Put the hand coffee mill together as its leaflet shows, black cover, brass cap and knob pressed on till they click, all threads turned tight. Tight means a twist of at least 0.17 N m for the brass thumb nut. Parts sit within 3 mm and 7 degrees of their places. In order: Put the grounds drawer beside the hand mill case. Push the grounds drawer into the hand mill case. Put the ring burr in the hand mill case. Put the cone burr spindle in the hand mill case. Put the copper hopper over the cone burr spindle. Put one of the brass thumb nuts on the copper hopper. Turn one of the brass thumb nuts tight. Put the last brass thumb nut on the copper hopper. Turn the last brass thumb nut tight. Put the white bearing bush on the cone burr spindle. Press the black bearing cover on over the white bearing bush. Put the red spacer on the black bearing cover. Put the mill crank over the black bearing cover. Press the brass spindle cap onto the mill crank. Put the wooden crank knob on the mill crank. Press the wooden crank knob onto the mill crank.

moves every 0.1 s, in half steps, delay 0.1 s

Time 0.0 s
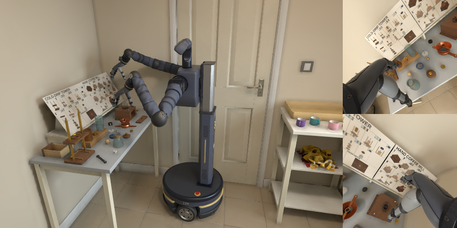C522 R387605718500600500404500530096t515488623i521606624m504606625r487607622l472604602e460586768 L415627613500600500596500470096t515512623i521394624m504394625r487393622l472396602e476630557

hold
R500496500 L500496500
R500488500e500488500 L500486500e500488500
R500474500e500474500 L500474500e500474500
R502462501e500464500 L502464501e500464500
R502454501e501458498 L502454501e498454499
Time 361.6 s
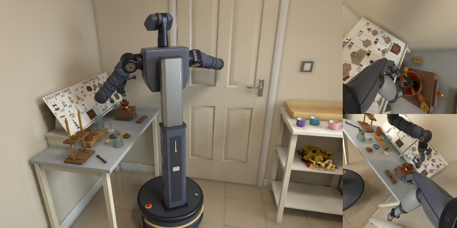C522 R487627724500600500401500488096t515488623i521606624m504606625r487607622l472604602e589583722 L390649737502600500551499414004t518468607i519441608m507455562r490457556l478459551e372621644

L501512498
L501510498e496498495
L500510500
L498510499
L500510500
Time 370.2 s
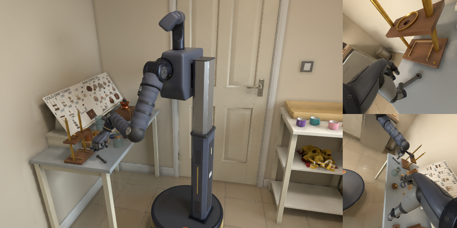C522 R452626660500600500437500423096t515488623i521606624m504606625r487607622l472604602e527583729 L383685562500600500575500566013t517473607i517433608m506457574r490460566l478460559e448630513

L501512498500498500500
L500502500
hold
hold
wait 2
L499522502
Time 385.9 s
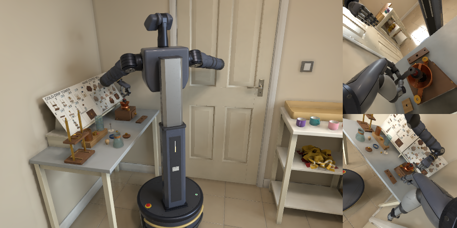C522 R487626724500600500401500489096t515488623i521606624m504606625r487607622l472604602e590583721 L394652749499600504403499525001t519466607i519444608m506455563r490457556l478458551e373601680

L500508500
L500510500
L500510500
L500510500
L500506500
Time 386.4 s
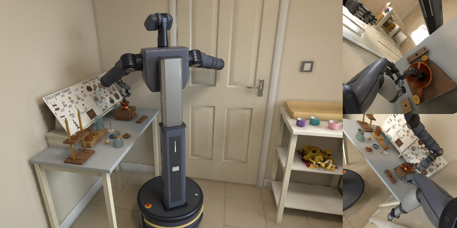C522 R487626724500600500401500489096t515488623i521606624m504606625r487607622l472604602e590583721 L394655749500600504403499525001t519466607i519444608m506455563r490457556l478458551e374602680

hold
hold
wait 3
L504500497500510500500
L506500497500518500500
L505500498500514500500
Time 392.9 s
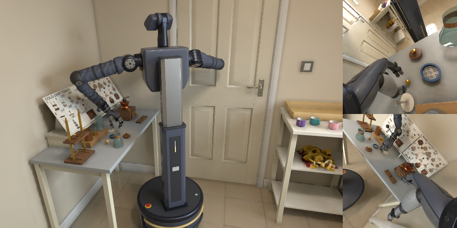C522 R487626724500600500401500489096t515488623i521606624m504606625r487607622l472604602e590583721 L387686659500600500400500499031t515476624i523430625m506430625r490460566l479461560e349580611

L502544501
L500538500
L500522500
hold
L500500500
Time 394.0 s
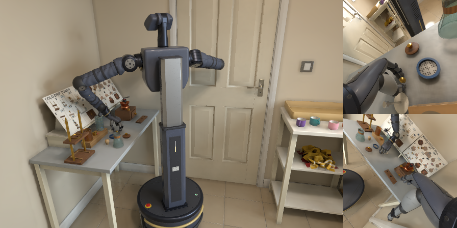C522 R487626724500600500401500489096t515488623i521606624m504606625r487607622l472604602e590583721 L387695659499600500400499499018t515470624i523437626m506437625r490460566l479461560e351588611

Lt500496500i500505500m500505500
Lt500501500i500502500m500505500
Lt500501500i500500499m500505500
Lt500494499i500504499m500501499
Lt501486496i499506498m500502498r500499498l500500498
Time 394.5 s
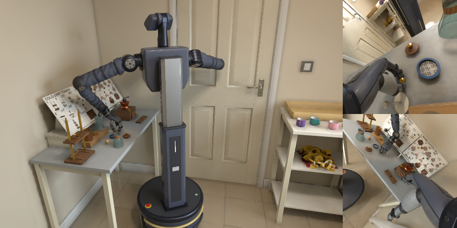C522 R487626724500600500401500489096t515488623i521606624m504606625r487607622l472604602e590583721 L387694659499600500400499499013t515470625i524440625m506443626r490460566l479461560e351588611

Lr500500497l501500497
Li499506498m499504498
Lt502488497i499508498m499506498r500500497l501499497
L502498501r500500497
L502488501i498508497r500500497l500500498
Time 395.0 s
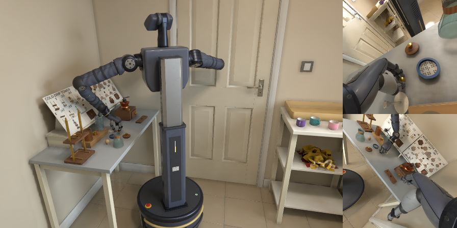C522 R487626724500600500401500489096t515488623i521606624m504606625r487607622l472604602e590583721 L387694659499600500400499499010t514466624i524441626m506443625r490460562l479460556e351588611

L500478500t502487496i498508497m500504498r500500497l500500498
L498472499l500500498
L500470500r500499497l500499498
L501480498t503486495i498509497l500499498
Lm500504498
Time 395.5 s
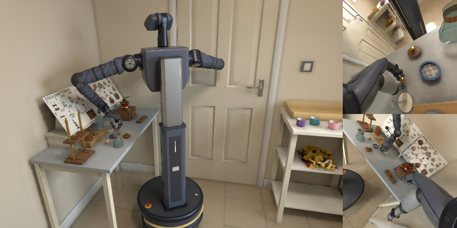C522 R487626724500600500401500489096t515488623i521606624m504606625r487607622l472604602e590583721 L387688659499600500400499499009t514466624i524441626m506443625r491459558l479460553e350583611

Lr499499499l500499499
hold
L500496504t502485495i498510496r499499499
L501476523500502500500m500505498r500498499
L503454545500504500500
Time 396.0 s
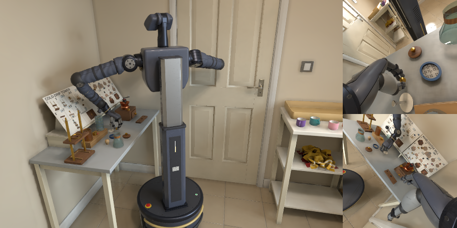C522 R487626724500600500401500489096t515488623i521606624m504606625r487607622l472604602e590583721 L387687660499600500400499499009t515466624i524441626m506443625r490458556l478459551e350582611

L502446567498506499500t503484495
L504446582498508499500i498511496
L504448589500508500500
L504448589500508500500e503536545
L504448589500508500500
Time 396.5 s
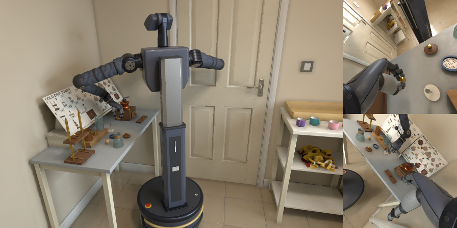C522 R487626724500600500401500489096t515488623i521606624m504606625r487607622l472604602e590583721 L388674678500600500400500505009t515466624i524441625m506443625r490457556l478459551e350587616

L504448589500508500500
L506448590500508500500
L506446590500508500500
L504448589500508500500
L504448589500508500500
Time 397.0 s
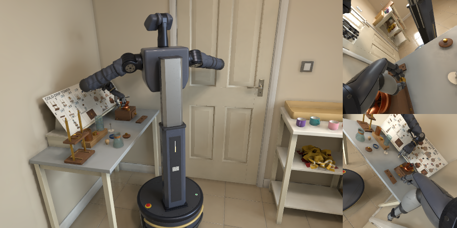C522 R487626724500600500401500489096t515488623i521606624m504606625r487607622l472604602e590583721 L389658705500600500401500513009t515466624i524441625m506443625r490457556l478459551e352597634

L504448589500508500500
L505448587500508500500
L507448588500510500500
L505454587499510502500
L504472573499506502500
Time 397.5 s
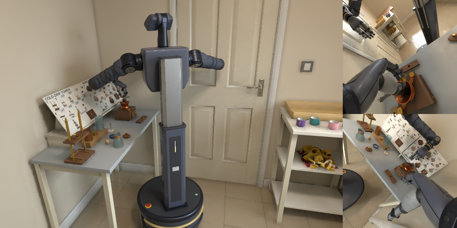C522 R487626724500600500401500489096t515488623i521606624m504606625r487607622l472604602e590583721 L390644729501600499402501521009t515466624i524441625m506443625r490457556l478459551e359600658

L504492552500504500500
L502500526
hold
L498500499502500501500
hold
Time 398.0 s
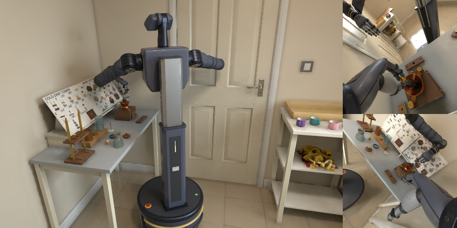C522 R487627724500600500401500489096t515488623i521606624m504606625r487607622l472604602e590583721 L391642738501600498403501524009t515466624i524441625m506443625r490457556l478459551e365598671

hold
hold
hold
L501500498
Li497512496m500504498
hold
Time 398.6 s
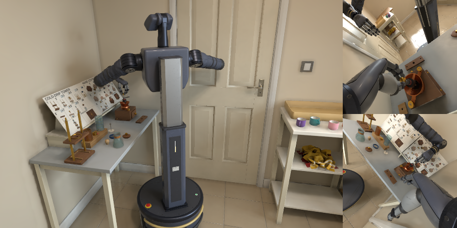C522 R487626724500600500401500489096t515488623i521606624m504606625r487607622l472604602e590583721 L391642738500600499403500524009t515466624i524441625m506443625r490457556l478459551e365598671

hold
L500504500
L500508500
L500510500t502486496i498511496m500502499
L500510500t502489496i499510496m500501499
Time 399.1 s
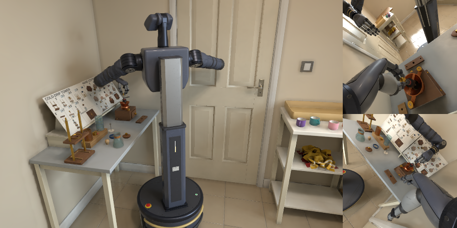C522 R487626724500600500401500489096t515488623i521606624m504606625r487607622l472604602e590583721 L391643738500600499403500524009t515466624i523441626m506444625r490457556l478459551e365599671

L502510501
L502510501
L500510500t503488497
L500510500
L500510500
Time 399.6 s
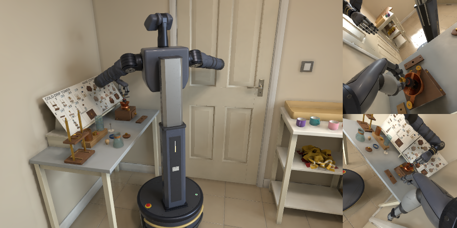C522 R487626724500600500401500489096t515488623i521606624m504606625r487607622l472604602e590583721 L391646738500600499403500524010t514467624i524442625m506443625r490457556l478459551e365600671

L500510500
L501508498
L501508498
L500508500
L500508500
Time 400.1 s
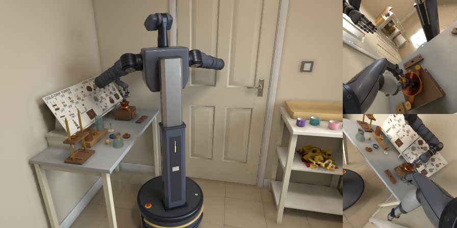C522 R487626724500600500401500489096t515488623i521606624m504606625r487607622l472604602e590583721 L391648738500600499403501524009t514467624i524442625m506442625r490457556l478459551e366601671

Lt504486496m500503499
Lt505484495i497509497m500504499
Lt505483494i497510496m500505498
L500500500
Li498511496
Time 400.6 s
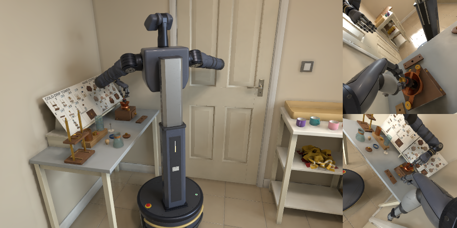C522 R487626724500600500401500489096t515488623i521606624m504606625r487607622l472604602e590583721 L391649738500600499403500524009t515466624i523442625m506443625r490457556l478459551e366601671

hold
hold
hold
hold
L500506500t504476491i497515494m500508497
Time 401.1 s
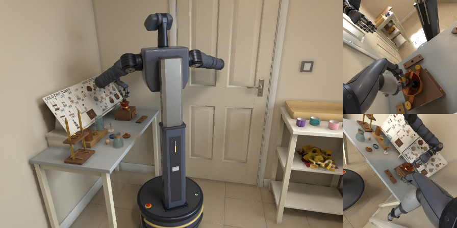C522 R487626724500600500401500489096t515488623i521606624m504606625r487607622l472604602e590583721 L391649738500600499403500524009t515466624i523442625m506443625r490457556l478459551e366601671

L500508500t504474489i497516493m500509496
L500510500t504473489i497517493
L498512499m499509496
L498516499
L500518500
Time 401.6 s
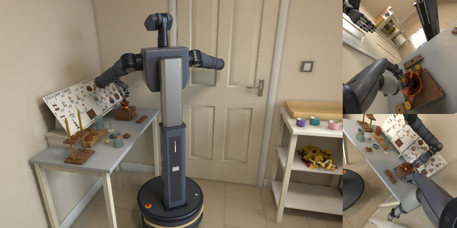C522 R487626724500600500401500489096t515488623i521606624m504606625r487607622l472604602e590583721 L391649738500600499403500524008t515466624i523442625m507443625r490457556l478459551e366601671

L499520502499500502500
L499522502
Lt502473488i498513495m499510495
hold
L497514501
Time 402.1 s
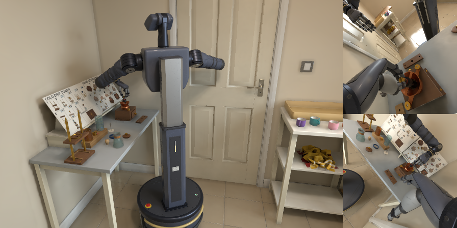C522 R488626724500600500401500489096t515488623i521606624m504606625r487607622l472604602e590583721 L391650738500600500403500524007t516466624i523443625m506445623r490457556l478459551e366601671

L499508502
L499502502
L499498502
hold
hold
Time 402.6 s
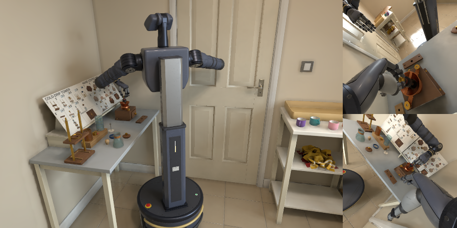C522 R487627724500600500401500489096t515488623i521606624m504606625r487607622l472604602e590583721 L391650738500600499403500524007t515465624i524443625m505444623r490457556l478459551e366601671

hold
Lt503480493i497510496m500508497
Lt501493498i499503499m500503499
Lt500501500i500499500m500499500
Lt500502500i501498500m500497500
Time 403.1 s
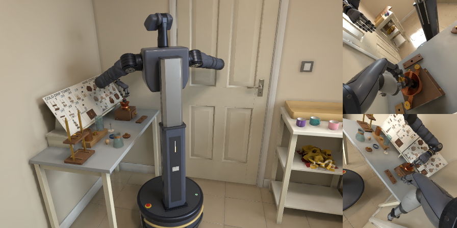C522 R487626724500600500401500489096t515488623i521606624m504606625r487607622l472604602e590583721 L391650738500600499403500524007t515466624i524442625m505445623r490457556l478459551e366601671

Lt500503500i500497500m500496500
Lt500503500i500497500m500496500
Li500497500
Li500497500r500501502l500501501
L500494500m501498501r500500504l500501504
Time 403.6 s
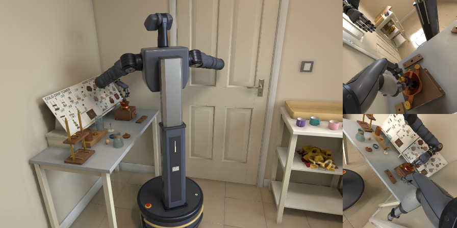C522 R487626724500600500401500489096t515488623i521606624m504606625r487607622l472604602e590583721 L391650738500600499403500524016t515470624i524438625m505440623r490457556l478459551e366601671

L503466499500494500500m501497501r500501504l500501503
L504436500500484500500m501497501r500503504l501501505
L509420500500474500500m501498501r500502504l501501504
L511418501501468498500r500501505l501501504
L511420501501464498500l500500502
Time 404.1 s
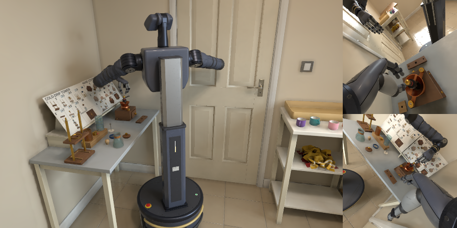C522 R487626724500600500401500489096t515488623i521606624m504606625r487607622l472604602e590583721 L392638739500600499401500513019t515470624i524436625m506436625r490460562l479461557e363598669

L511424501500464500500
L512424502500464500500r500500501l500500501
L512424502501464498500e482474488
L512426502501464498500
L512426502500466500500
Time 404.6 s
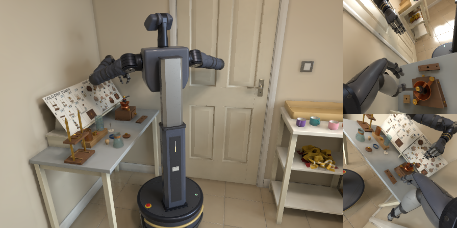C522 R487626724500600500401500489096t515488623i521606624m504606625r487607622l472604602e590583721 L395617739500600500402500479020t515471624i524436625m506436625r490460566l479461560e358593665

L511434501500470500500
L509448500500474500500
L504472500
L500490500500496500500
hold
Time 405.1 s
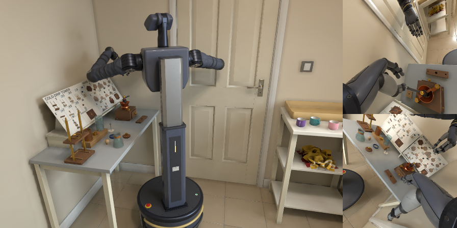C522 R487626724500600500401500489096t515488623i521606624m504606625r487607622l472604602e590583721 L398601739500600500410500456020t515471624i524436625m506436625r490460566l479461560e356588664

hold
B499500503
B495500510
L500500500 B490500522
B485500534
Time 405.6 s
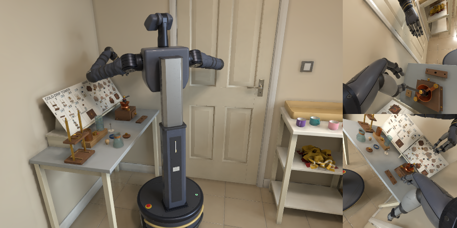C522 R486627723500600500401500487096t515488623i521606624m504606625r487607622l472604602e589583721 L396602737500600500411500454020t515471624i524436625m506436625r490460566l479461560e356588662

R498498495 L498498492 B480499545
B476499555
R497498496 B472498562
B469498568
L501498498 B467498572
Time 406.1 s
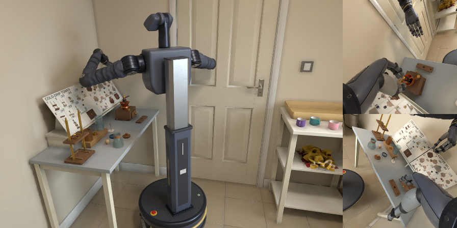C522 R472627709500600500405500468096t515488623i521606624m504606625r487607622l472604602e575583728 L381602705500600500422500438020t515471624i524436625m506436625r490460566l479461560e356588627

B466498575
L501498498502498501500 B465497578
B465497578
L501500498500500500500 B466497574
B468498569
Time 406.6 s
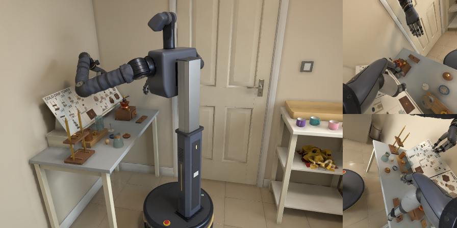C522 R457626685500600500418500442096t515488623i521606624m504606625r487607622l472604602e551583732 L372601654500600501444500417020t515471624i524436625m506436625r490460566l479461560e370588572

B470498564
B473498558
B477499549
L499500502 B482499538
B487499529
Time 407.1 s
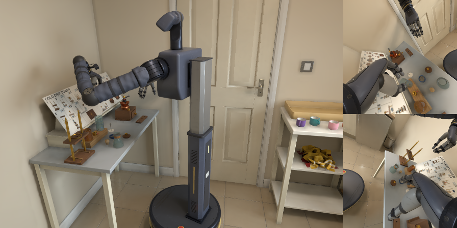C522 R452626663500600500433500426096t515488623i521606624m504606625r487607622l472604602e531583730 L376601615500600501463501407020t515471624i524436625m506436625r490460566l479461560e393588533

R500502504 L499502506 B492499519
R500502504 L499502506
L499500506
hold
hold
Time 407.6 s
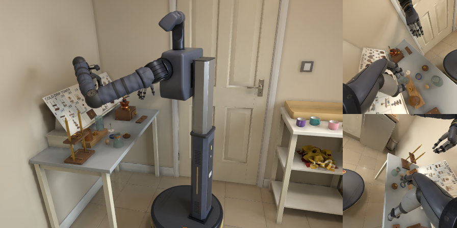C522 R452627660500600500436500423096t515488623i521606624m504606625r487607622l472604602e527583729 L377601608500600500467500406020t515471624i524436625m506436625r490460566l479461560e400588525

hold
L501504498t500502500i499498500m500499500 B500500500
L502532501500492500500t500510500i499490500m500490500
L503564504500484500500t500513500i500487500m500487500
L505584503500480500500
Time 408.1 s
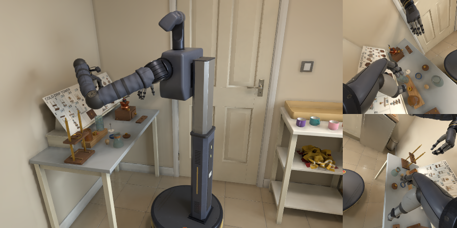C522 R452626660500600500436500423096t515488623i521606624m504606625r487607622l472604602e527583729 L377606609500600500471500404031t515476624i524430625m506430625r490460566l479461560e401589524

L505594503500478500500i500495500
L505598503500478500500
L505598503500478500500
L506596506500476500500
L506596506502476501500
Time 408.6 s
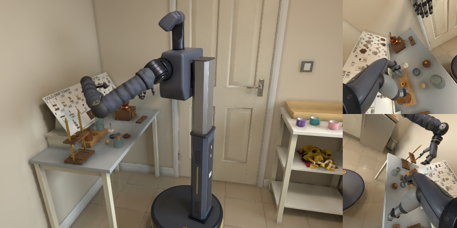C522 R452626660500600500436500423096t515488623i521606624m504606625r487607622l472604602e527583729 L378629609500600500489500401046t515484624i524422625m506422625r490460566l479461560e408599518

L506598506502478501500
L505598503500478500500
L505596503500476500500
L504596505499476502500
L504598505499478502500
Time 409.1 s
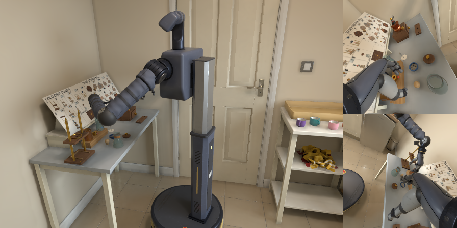C522 R452626660500600500436500423096t515488623i521606624m504606625r487607622l472604602e527583729 L380656611501600500512500401046t515484624i524422625m506422625r490460566l479461560e415608516

L505594503502480501500
L505584503502484501500
L504566502499490502500
L502536501
L500510500
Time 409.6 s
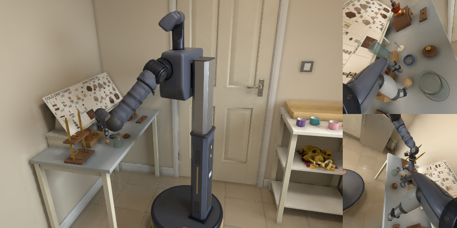C522 R452626660500600500436500423096t515488623i521606624m504606625r487607622l472604602e527583729 L381681612500600500528500404046t515484624i524422625m506422625r490460566l479461560e422618519

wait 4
L500500500
hold
hold
L498522504
L495542504
L496548503
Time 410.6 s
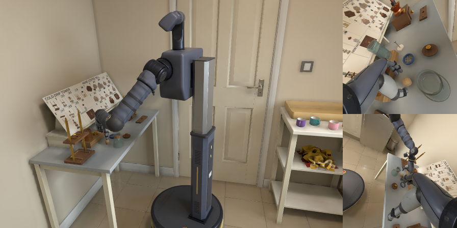C522 R452626660500600500436500423096t515488623i521606624m504606625r487607622l472604602e527583729 L381683612500600500528500404046t515484624i524422625m506422625r490460566l479461560e423619520

L499540502
L502524501
hold
hold
Lt500496500i500504500m500504500
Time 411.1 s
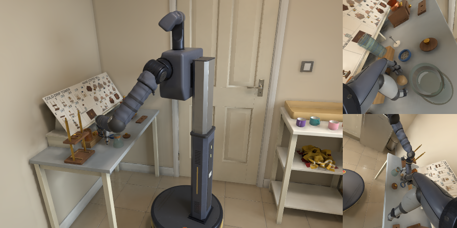C522 R452626660500600500436500423096t515488623i521606624m504606625r487607622l472604602e527583729 L380691612500600500528500404046t515484624i524422625m506422625r490460566l479461560e424621523

Lt500495500i500505500m500505500
Li500505500m500505500
Lt500497500i500505500m500505500
Lt500497500i500505500m500505500
Lt500497500i500505500m500505500
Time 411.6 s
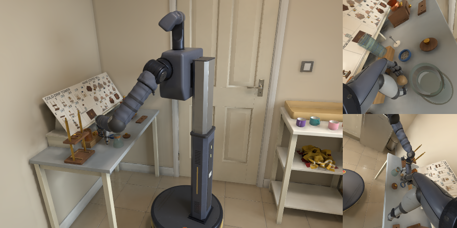C522 R452626660500600500436500423096t515488623i521606624m504606625r487607622l472604602e527583729 L380691612500600500528500404036t515479624i524428625m506428625r490460566l479461560e424621523

Lt500497500i500505500m500505500
Lt500497500i500505500m500505500
Lt500497500i500505500m500505500
Lt500499500i500501500m500501500
Lt500493499i499503499m500503499r500500499l500500499
